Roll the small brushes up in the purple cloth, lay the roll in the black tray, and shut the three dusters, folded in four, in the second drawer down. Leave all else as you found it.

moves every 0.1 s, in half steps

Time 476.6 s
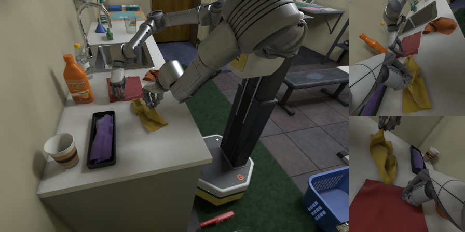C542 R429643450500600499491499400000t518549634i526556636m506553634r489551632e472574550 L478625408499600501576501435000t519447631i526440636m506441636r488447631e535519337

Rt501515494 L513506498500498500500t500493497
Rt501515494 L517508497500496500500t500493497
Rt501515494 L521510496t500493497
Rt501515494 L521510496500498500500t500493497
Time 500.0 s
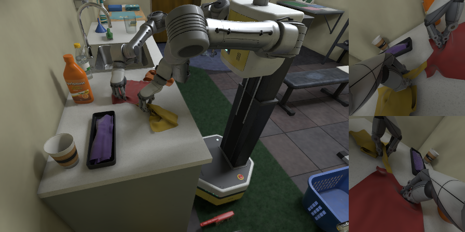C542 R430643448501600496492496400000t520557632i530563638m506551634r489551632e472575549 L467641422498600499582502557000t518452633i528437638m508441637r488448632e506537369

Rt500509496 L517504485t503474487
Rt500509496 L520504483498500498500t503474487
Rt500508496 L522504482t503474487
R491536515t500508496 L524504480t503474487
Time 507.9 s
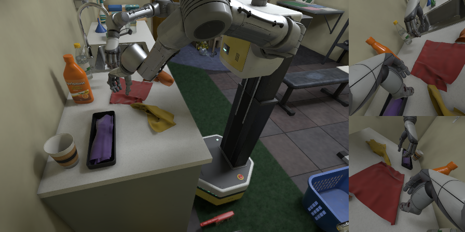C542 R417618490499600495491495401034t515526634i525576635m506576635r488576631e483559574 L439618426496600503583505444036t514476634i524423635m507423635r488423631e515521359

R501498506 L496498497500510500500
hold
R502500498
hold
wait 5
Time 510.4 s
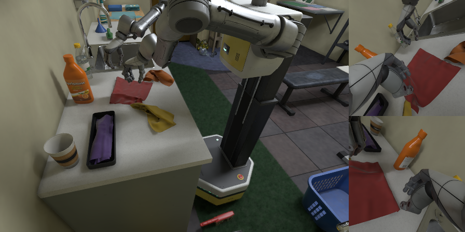C542 R414620495498600498422497437027t515529634i525573635m506573635r488573631e489558582 L450619455497600502592504462028t515471634i525427635m507428635r488427631e507523375

R501506506500532500500 L519502538500490498500
R499504504502532500500 L521502541500492500500
R499506504502532500500 L519502538500492500500
R501504504502532500500e490508488 L519504538500492500500
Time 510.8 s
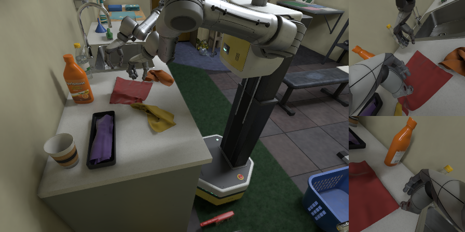C542 R413621497498600498410497457027t515529634i525573635m506573635r488573631e489562582 L454620463497600502595503468028t515471634i525427635m507428635r488427631e504523382

R501504506502532500500 L519502538500490500500
R499504506500532500500 L521502539498490500500e493492548
R499508504500532500500 L521506541498492500500e492492549
R501512504502532500500 L518512542500492500500e492500549
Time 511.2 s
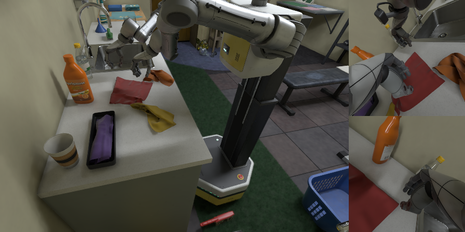C542 R413622498498600499402498480027t515529634i525573635m506573635r488573631e488564580 L457620472498600501597502474028t515471634i525427635m507428635r488427631e502523391

R506522501502532500500 L514522543500488500500
R509532496502532500500 L512532545500486500500
R511542494502532500500 L511544551500484500500
R514548492500530500500 L510550553500484500500
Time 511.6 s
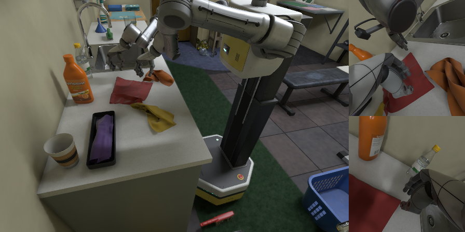C542 R414628498498600500400498503027t515529634i525573635m506573635r488573631e485571576 L459626482498600501599502484028t515471634i525427635m507428635r488427631e500529403

R514542492500526500500 L508546544500486500500
R511530494502518500500e490516480 L506534532500490502500e496526544
R507516493502510500500 L505518515502494502500
hold
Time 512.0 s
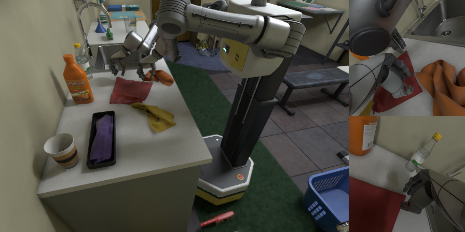C542 R415635498498600500402498517027t515529634i525573635m506573635r488573631e484575572 L460633489498600500600502492028t515471634i525427635m507428635r488427631e498535412

hold
L502500498
R502502500 L502504500
R500514500 L504518499
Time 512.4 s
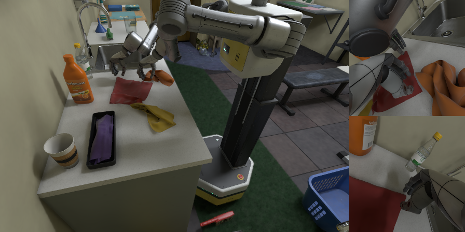C542 R416635497498600500402498517027t515529634i525573635m506573635r488573631e484576572 L460634489498600501600502492028t515471634i525427635m507428635r488427631e498536412

R500528500 L505534497
R500536500 L505542497498502500500
R500534500 L504540499e498524510
R502522500 L504526499e499514506
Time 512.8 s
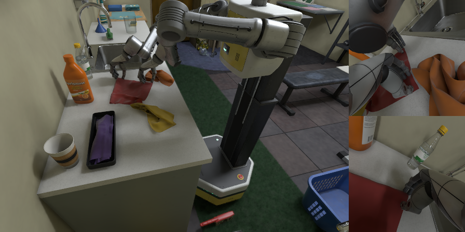C542 R415641498498600500402498517027t515529634i525573635m506573635r488573631e484579571 L461641489499600500600501491028t515471634i525427635m507428635r488427631e498542413

Le500500500
hold
hold
hold
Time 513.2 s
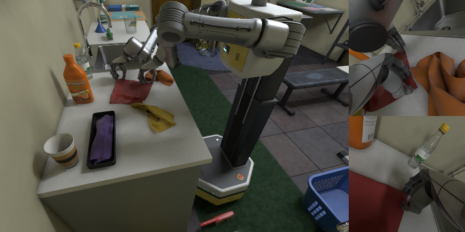C542 R415642498498600500402498517027t515529634i525573635m506573635r488573631e484580571 L461642489498600500600502491028t515471634i525427635m507428635r488427631e498542413

hold
R502502498
R502504498 L504504499
R502506498 L504506499
R502508498 L502508498
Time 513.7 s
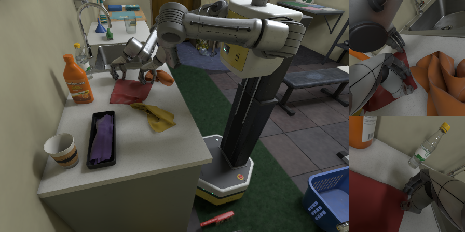C542 R415643498498600500402498517027t515529634i525573635m506573635r488573631e484580571 L461643489498600500600502491028t515471634i525427635m507428635r488427631e498543414

R504508499 L502506498
L502508498
R502508500t500499501
Rt500498501
Rm500500501
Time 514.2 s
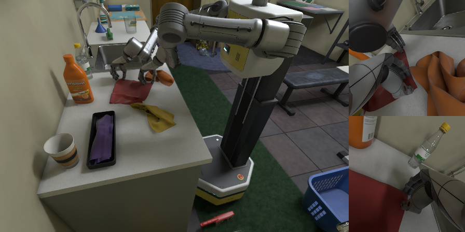C542 R415643498498600500402498517027t515530634i525573635m506573635r488573631e485580571 L461643489498600500600501491028t515471634i525427635m507428635r488427631e498543414

hold
Rt500498501
Rt500501500i500499500m500498500r500498500 Lt500499500i500501500m500502500r500502500
R506508499i500501500m500499500r500496500 L500508498i500499500m500501500r500504500
R509508498t501508498i500496499m500497499r500494500 L498508500t500493498i499503499m500502499r500505500
R509508498t501514496i499493498m500496498 L496508499t501486497i499506499m500503499r500504500
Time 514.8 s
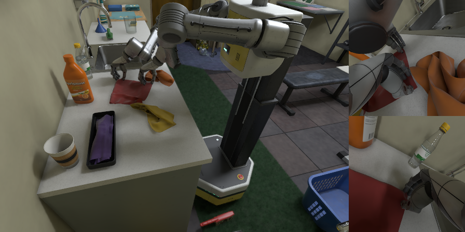C542 R416643498498600500402498517020t516534633i525571635m506570635r489568631e485580571 L460643489499600500600501491023t515469633i525429634m507430635r488431631e498543414

R509506498t501516495i499491498m500496498 L494506499t501483496i499508499m500504499
R508506500t500511497 L496506497t500488497i499506499m500503499
R508504500t500506498m500499500r500499500 L498506498t500493498i500505499m500503499r500502500
R509504498t499503499i500498500m500498501r500498500 L498506498t499496499i500504499m500503500r500503500
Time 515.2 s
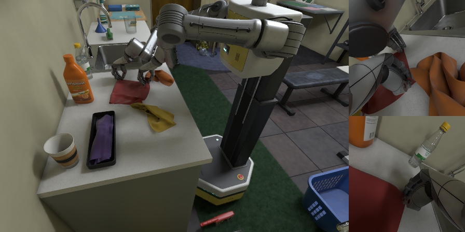C542 R417644498498600500402498517003t518546630i524564633m506566633r489566631e485581571 L459644489498600500600502491003t518454630i524436633m506434633r488433631e498544414

R509506498t499503499i500498500 L498506500t499497499m500503500r500503500
R509506498t499503500i500497500r500498500 L498506500t499497500i500503500r500503500
R509508498t499504499m500498500r500498500 L498506500t499497499m500502500
Rt499504499i500496499r500498500 Lt499496499i500503500m500502500r500502500
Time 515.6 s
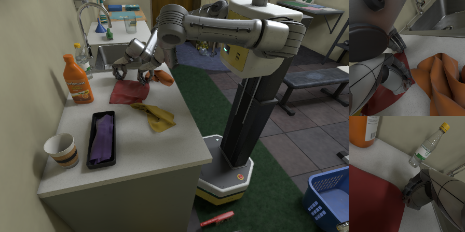C542 R418644497497600500402497517000t518547630i524563634m506563633r489564631e485581571 L458644489498600500600502491000t518454630i524439633m506437633r489437631e498544414

R506508499t499504499m500498500r500498500 L500508498t499495498m500502500r500502500
Rt499504499 Lt499495498m500502500
Rt499504499i499496499m500498501r500499500 Lt500494498i500503499r500502500
Rt499504499r500499500 Lt500494498
Rt499505499i499495499r500499500 Lt500494498m500501500
Rt499505498m500499500r500498500 Lt500494498
Rt499506498i500494498m500498500 Lt500494498m500501500
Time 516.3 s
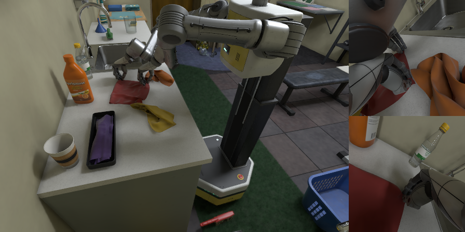C542 R418644497497600500402497517000t518548631i524563634m506561633r489561631e485581571 L458644489498600500600502491000t518454631i525439633m506439633r489440631e498544414

Rt500506498r500498500 Lt500493498i499504499
Rt500506498 L502506498t500493498m500501500
Rt500506498i499494498 Lt500493498r500501500
Rt500506497 Lt500493498m500502500
Rt500506497 Lt500493498
Rt500506498 Lt500493498i499505499r500501500
Rt500506498 L500506498t500493498
Rt500506498 Lt500492497i499506498m500502499
Rt500506498m500499500 Lt500492497r500501500
R502508500500500498500t500506498i499493498 Lt500491497m500503499
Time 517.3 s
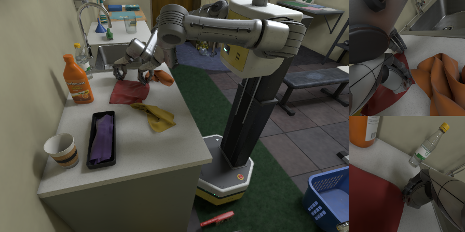C542 R418644497497600500402497517000t518549631i525562634m506559633r489559631e485581571 L458643489498600500600502491000t518454632i524439634m507440634r489442631e498544414

Rt500506497 Lt500492497
Rt500506497r500499500 Lt500492497
Rt500507498 Lt500492497i499507498
R504502499t500507498 L503500496t500491497
R504490499t500507498 L503488496t500491497
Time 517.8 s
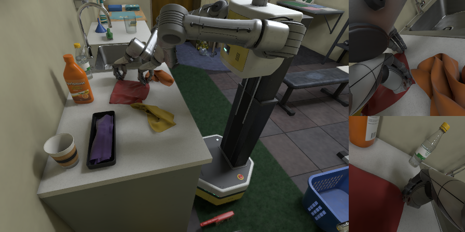C542 R418643497498600500402498517000t519549631i525562635m506559633r489558631e485581571 L458643489498600500600502491000t518454632i524439634m507441634r489442631e498544414

R503474494t500507497m500498500r500499500 L501472494t500491497r500501500
R504454489t500507497i499492497 L504456489t500491496
R506446481500502498500t500507497 L508448479t500491496e505450474
R507446473t500507497 L508448469500502500500t500491496e506448467
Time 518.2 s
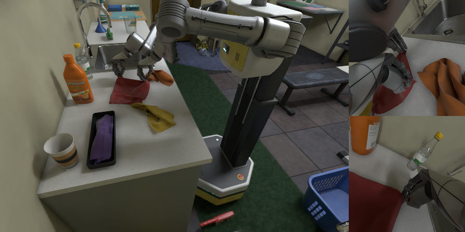C542 R418634495499600500402499518000t519549631i525562635m506557633r489558631e484577571 L458634486498600500600502491000t518454632i524439634m507441634r489443631e498537410

R506450467500504500500t500507497 L507450463500506500500t500491496e509446463
R505452462t500507497 L508454461500506498500t500491497
R507452463500504500500t500507497 L508454459500506498500t500490497
R507452463t500506497 L508454459500506500500t500490496
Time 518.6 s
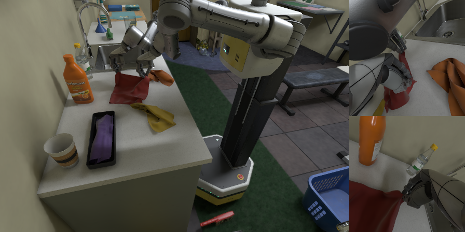C542 R419624488499600500402499521000t519550631i525562635m506557633r489557631e480574566 L459624478498600501599502486000t518453632i524439635m507441634r489443631e500528401

R507452463500504500500t500506497e476472467 L508454459t500490496i499508497m499503499
R507454463t500506497e476474465 L508454459500504500500t500490496r500501500
R507452463500504500500t500506498 L508454459500506498500t500490496
R507454463t500506498 L506454458500506500500t500490496m500503499e524450460
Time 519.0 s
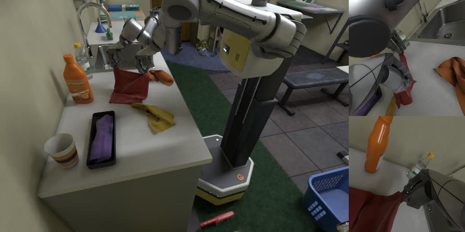C542 R420614480499600500403499523000t519550631i525562634m506557633r489557631e476570560 L461614470498600501598502483000t518453632i524439635m506441634r489444631e504519391

R505454462500504500500t500507498 L504454458500504500500t500490496e526452460
R501454464502504500500t500506498 L502456458498504500500t500490496e528454463
R499454461502504500500t500506497 L500456457498504498500t500490496
R495454460500504500500t500506497 L497456455500504500500t500490496
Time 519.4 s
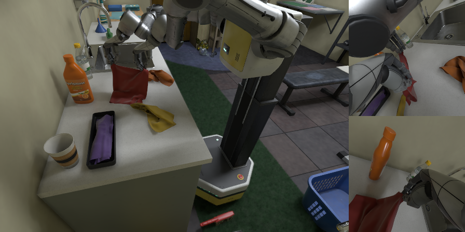C542 R420604472499600500403499526000t519550631i525562634m506557633r489557631e472566552 L460604461498600500598502480000t518453632i524439635m506441634r489444631e509510383

R495458460500504500500t500507497 L495456454500504500500t500490496
R493456460500504500500t500507498 L493458454500504500500t500490496
R493456462500504500500t500507498 L492458456500504500500t500490496
R493456462t500506497e484464454 L492458456500504500500t500490496e536460472
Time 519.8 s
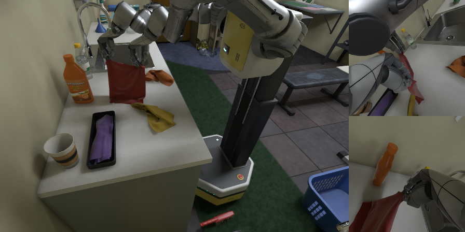C542 R418595464499600500404499529000t519550631i525562635m506557633r489557631e468562543 L458595452498600501597502477000t518453632i524439635m506441634r489444631e516504374

R495458462500504500500t500506497m500499500r500499500e486448457 L492458456t500490496
R495456460t500506497e488444457 L492456456498504500500t500490496
R493458460500504502500t500506498e491452453 L493458454498504500500t500490496e522476490
R490460459500504502500t500506498e493450452 L491462453500504500500t500490496e534474474
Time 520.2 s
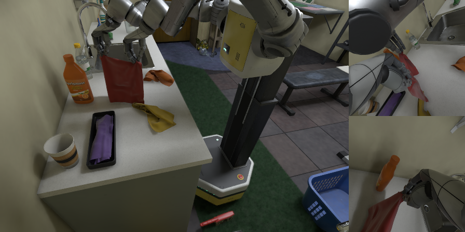C542 R416586456499600500405499531000t519550631i525562635m506557633r489557631e466552535 L456586443499600500597501474000t518453632i524439635m506441634r489444631e523496369

R488462459500504500500t500506498e495452452 L489464451500504500500t500490496
R488462459500504500500t500506498e496460446 L487464451500504500500t500490496
R491466462t500506498 L488466457500504500500t500490496
R494474470500502502500t500507498 L490476466t500490496
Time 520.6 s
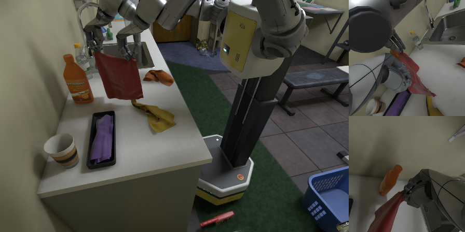C542 R413579448500600500406499533000t519550631i525562635m506557633r489557631e465544525 L453579433499600501596501471000t518453632i524439635m506441634r489444631e530492364

R496484481500502502500t500507497i498491497 L494484478t500490496
Rt500507497m500499500 Lt500490496
R502500498t500507497 Lt500490496
Rt500507497 Lt500490496
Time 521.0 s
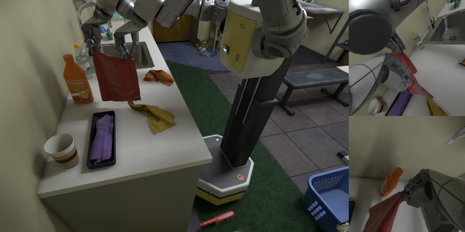C542 R412577446499600500406499534000t519550631i524562635m506557634r489557631e465543522 L452577431499600501596501471000t518453632i524439635m506441634r489444631e532491363

Rt500507497r500499500 L504502501t500490496
Rt500507497 Lt500490496
Rt500507497 Lt500490496
R502502502t500507497 Lt500490496
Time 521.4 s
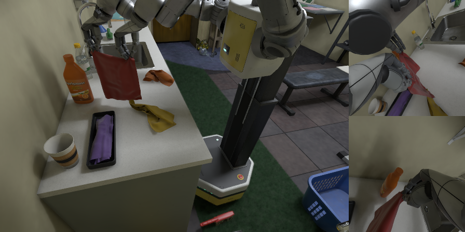C542 R412577446499600500406499534000t519550631i524562635m506557634r489556631e465543522 L452577431499600500596501471000t518453632i524439635m506441634r489444631e532490363

Rt500507497 Lt500490496
Rt500507497 Lt500490496
Rt500507497 Lt500490496
Rt500507497 Lt500490496
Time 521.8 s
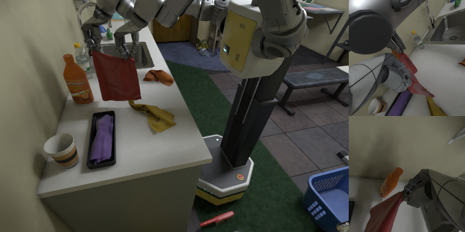C542 R412577446499600500406499534000t519550631i524562635m506557634r489556631e465543522 L452577431499600500596501471000t518453632i524439635m506441634r489444631e532491363

Rt500507497 Lt500490496
Rt500507497 Lt500490496
Rt500507497 Lt500490496
Rt500507497 Lt500490496
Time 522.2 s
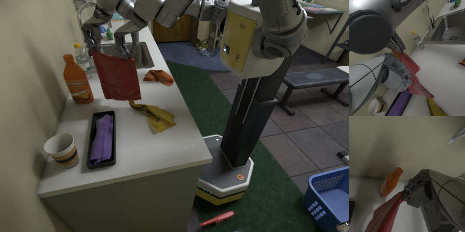C542 R412577446499600500406499534000t519550631i524562635m506557634r489556631e465543522 L452577431499600500596501471000t518453632i524439635m506441634r489444631e532491363

Rt500507497 Lt500490496
Rt500507497 Lt500490496
Rt500507497 Lt500490496
Rt500507497 Lt500490496
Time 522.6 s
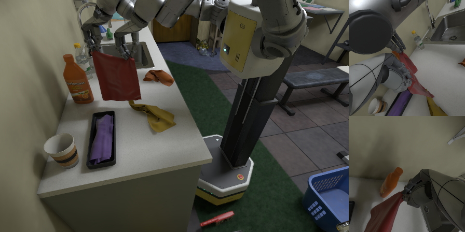C542 R412577446499600500406499534000t519550631i524562635m506557634r489556631e465543522 L452577431499600500596501471000t518453632i524439635m506441634r489444631e532491363

Rt500507497 Lt500490496
Rt500507497 Lt500490496
Rt500507497 Lt500490496
Rt500507497 Lt500490496
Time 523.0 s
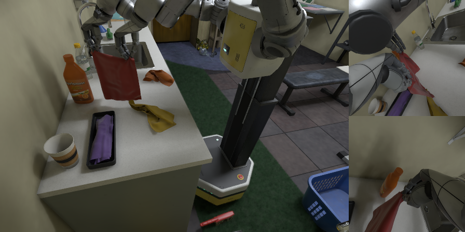C542 R412577446499600500406499534000t519550631i524562635m506557634r489556631e465543522 L452577431499600500596501471000t518453632i524439635m506441634r489444631e532491363

Rt500507497 Lt500490496
Rt500507497 Lt500490496
Rt500507497 Lt500490496
Rt500507497 Lt500490496
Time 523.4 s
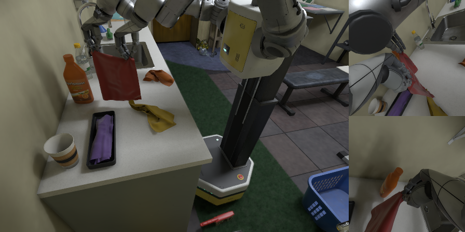C542 R412577446499600500406499534000t519550631i524562635m506557634r489556631e465543522 L452577431499600500596501471000t518453632i524439635m506441634r489444631e532491363

Rt500507497 Lt500490496
Rt500507497 Lt500490496
Rt500507497 Lt500490496
Rt500507497 Lt500490496
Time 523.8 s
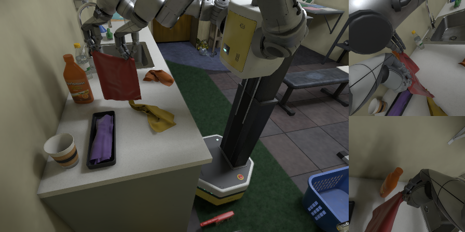C542 R412577446499600500406499534000t519550631i524562635m506557634r489556631e465543522 L452577431499600500596501471000t518453632i524439635m506441634r489444631e532491363

Rt500507497 Lt500490496
Rt500507497 Lt500490496
R504504503t500507497 L504504501500502500500t500490496
R505510507t500507497 L505512505t500490496
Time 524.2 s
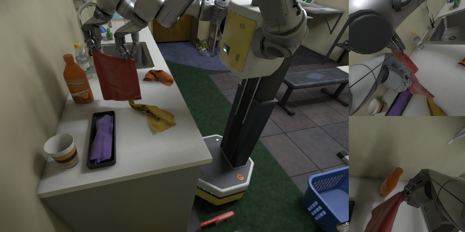C542 R412578446499600500406499534000t519550631i524562635m506557634r489556631e465543522 L452577431499600500596501470000t518453632i524439635m506441634r489444631e532491363

R508518510t500507497 L508520512t500490496
R511526514t500507497 L513530519t500490496
R516530521t500507497 L516532521t500490496
R519530528502502500500t500507497 L519532526t500490496
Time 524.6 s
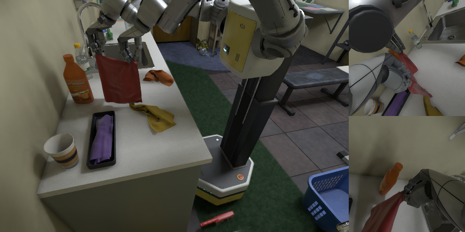C542 R415583450499600500406499534000t519550631i524562635m506557634r489556631e465546526 L454583435499600500596501470000t518453632i524439635m506441634r489444631e529494363

R521524530t500507497e503506529 L523526529502502502500t500490496
R523520531500500500500t500507497e505486536 L526522532t500490496
R524518533t500507497e507478538 L526520534t500490496
R528516534t500507497e507486536 L526518536t500490496
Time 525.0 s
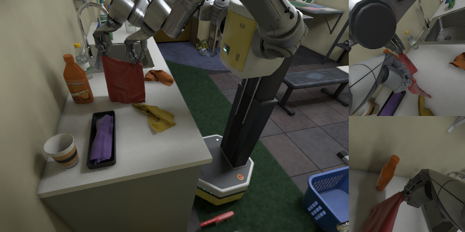C542 R419587457498600501406498535000t519550631i524562635m506557634r489556631e466545534 L459587442498600501595502470000t518453632i524439635m506441634r489444631e525498364

R526516536t500507497 L526518534t500490496
R524518533t500507497 L526518534t500490496
R524518533t500507497 L524518533t500490496e484500528
R524518533t500507497 L524520533t500490496e484500530
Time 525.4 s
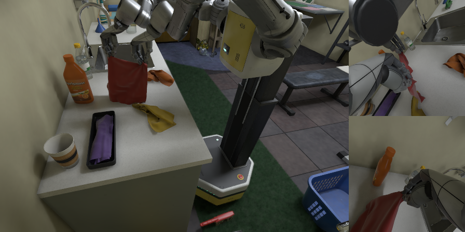C542 R424591464498600500406498535000t519550631i524562635m506557634r489556631e468546542 L463591449498600501595502470000t518453632i524439635m506441634r489444631e522499368

R522520535t500507497 L524522533t500490496e481508527
R518524534t500507497 L520524534t500490496e479516524
R516526532t500507497 L516526534t500490496e479516524
R516528534t500507497 L516528532t500490496e479518526
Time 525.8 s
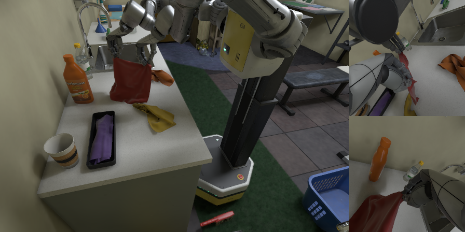C542 R427596471498600500406498535000t519550631i524562635m506556634r489556631e470548549 L467596456498600501595502470000t518453632i524439635m506441634r489444631e517502373

R514526531t500507497 L516526532t500490496e479518526
R516526532t500507497 L516526532t500490496
R516526532t500507497 L516528532500500500500t500490496
R516526534t500507497 L516528532t500490496
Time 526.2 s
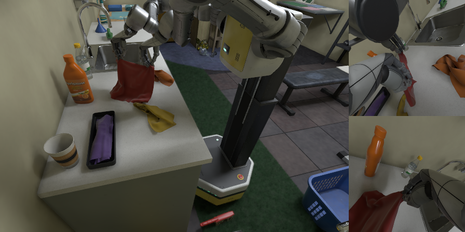C542 R430601478498600500406498535000t519550631i524562635m506556634r489556631e472550556 L470601463498600501595502470000t518453632i524439635m506441634r489444631e512506379

R516526532t500507497 L516528532t500490496
R514526531t500507497 L516528532t500490496
R514528531t500507497 L514528531t500490496
R513530529t500507497 L515530529t500490496
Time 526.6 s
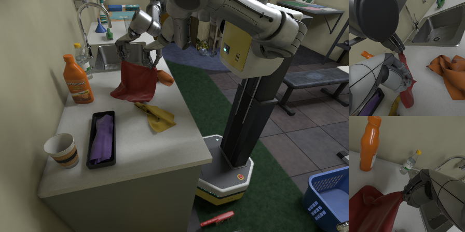C542 R432607485498600500406498535000t519550631i524562635m506556634r489556631e476553563 L472607470498600501595502470000t518453632i524439635m506441634r489444631e508511385

R513532527t500507497 L513532527t500490496
R512536525t500507497 L512534523t500490496e486520528
R510534520t500507497 L510534520t500490496e487520524
R509528514t500507497 L509528514t500490496
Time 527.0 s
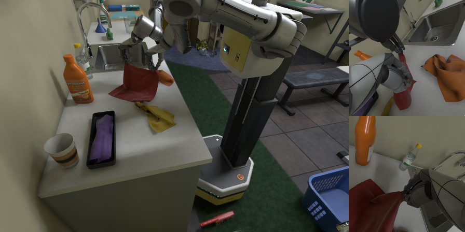C542 R434613490498600501406498535000t519550631i524562635m506556634r489556631e478556568 L474613476498600501595502470000t518453632i524439635m506441634r489444631e505517391

R508518510t500507497 L507520507t500490496
Rt500507497 Lt500490496
Rt500507497 L504504499t500490496
Rt500507497 Lt500490496
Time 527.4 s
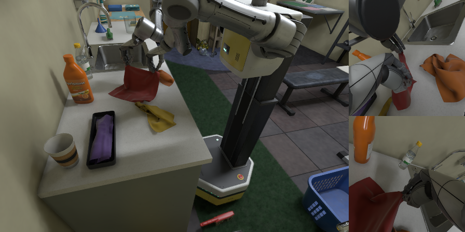C542 R434615491499600501406498535000t519550631i524562635m506556634r489556631e479557569 L474615476498600501595502470000t518453632i524439635m506441634r489444631e504519392

Rt500507497 Lt500490496
Rt500507497 Lt500490496
Rt500507497 Lt500490496
R501500496t500507497 Lt500490496
Rt500507497 Lt500490496
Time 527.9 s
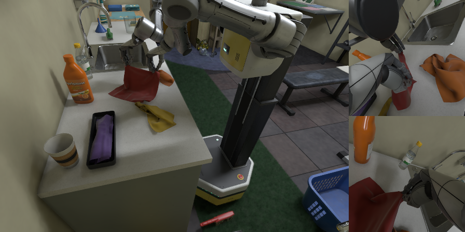C542 R434615491499600500406498535000t519550631i524562635m506556634r489556631e479557569 L474615476498600501595502470000t518453632i524439635m506441634r489444631e504519392

Rt500507497 Lt500490496
Rt500507497 Lt500490496
Rt500507497 Lt500490496
Rt500507497 Lt500490496
R499502494t500507497 L499502494t500490496
R496502487500502500500t500507497 L495502485t500490496
